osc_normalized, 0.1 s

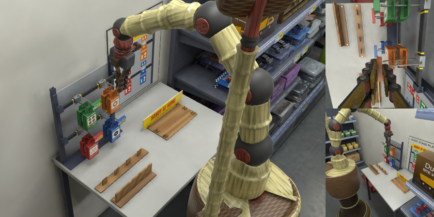R 628 167 395, 9 1 -100, 94 31 9, 10. Camera -554 788 1447, 61 -44 -66, -54 -84 6

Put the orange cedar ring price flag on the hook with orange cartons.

[0.000, 0.000, 0.000, 0.000, 0.000, 0.000, 0.63]
